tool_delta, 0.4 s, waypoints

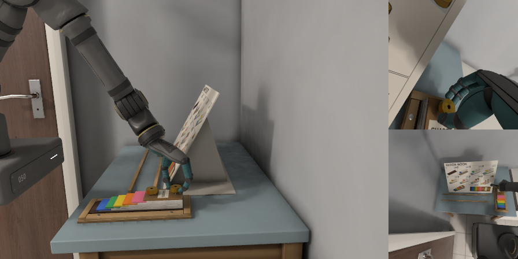R -47 264 633, 1 100 0, 88 -1 -47, 23, tips 12 19 104, 20 55 105, 5 54 105. Base. Camera 1101, -1 20 98, 100 3 0

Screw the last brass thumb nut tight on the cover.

R500495502502500378511t501497500i500506500m500507500 B500500500
